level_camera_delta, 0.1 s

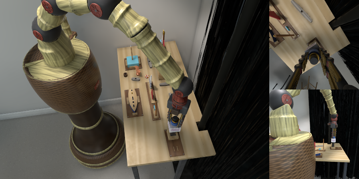R 134 915 490, -2 100 1, 89 2 -46, 39. Camera 1098, -6 80 60, 100 7 0

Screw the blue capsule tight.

R501502499500502499530
